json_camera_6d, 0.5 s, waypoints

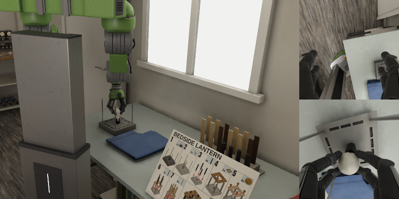R -206 80 1850, -1 97 25, 85 -12 51, 25, tips 18 -21 145, 18 20 146, -18 18 146, -18 -19 146. L -591 -169 1829, -3 94 34, 87 -14 47, 126, tips 18 74 147, 18 -74 147, -18 -74 147, -18 74 147. Base. Camera 826, 4 -94 -34
{"right": {"position": [-0.206, 0.080, 1.850], "rotation": [-0.526, -0.220, 0.822, 0.850, -0.123, 0.512], "gripper": 0.025, "thumb": [0.018, -0.021, 0.145], "index": [0.018, 0.020, 0.146], "middle": [-0.018, 0.018, 0.146], "ring": [-0.018, -0.019, 0.146]}, "left": {"position": [-0.591, -0.169, 1.829], "rotation": [-0.487, -0.308, 0.817, 0.873, -0.138, 0.468], "gripper": 0.126, "thumb": [0.018, 0.074, 0.147], "index": [0.018, -0.074, 0.147], "middle": [-0.018, -0.074, 0.147], "ring": [-0.018, 0.074, 0.147]}, "base": [0.000, 0.000, 0.000]}

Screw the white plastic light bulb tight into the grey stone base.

{"right": {"position": [-0.206, 0.086, 1.852], "rotation": [-0.526, -0.202, 0.826, 0.851, -0.121, 0.512], "gripper": 0.010, "thumb": [0.018, -0.015, 0.143], "index": [0.021, 0.010, 0.142], "middle": [-0.016, 0.013, 0.144], "ring": [-0.016, -0.012, 0.144]}, "left": {"position": [-0.591, -0.169, 1.829], "rotation": [-0.483, -0.313, 0.818, 0.875, -0.132, 0.466], "gripper": 0.126, "thumb": [0.018, 0.074, 0.147], "index": [0.018, -0.074, 0.147], "middle": [-0.018, -0.074, 0.147], "ring": [-0.018, 0.074, 0.147]}, "base": [0.000, 0.000, 0.001]}
